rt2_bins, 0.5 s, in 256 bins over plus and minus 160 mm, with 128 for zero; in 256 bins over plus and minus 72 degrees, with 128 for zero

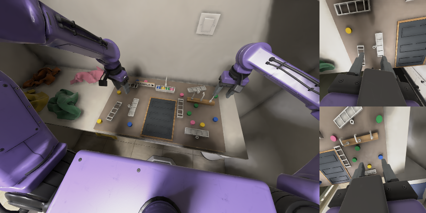R 494 -251 197, -1 0 -100, -4 -100 0, 51. L 464 266 181, 0 0 -100, -34 -94 -1, 51. Base. Head 9 59. Camera 116 10 629, 51 8 -86, 15 -99 0

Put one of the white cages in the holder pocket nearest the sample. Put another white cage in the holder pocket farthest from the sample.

0 198 146 103 128 127 66 116 131 112 55 128 128 150 116 128 128 128 128 128
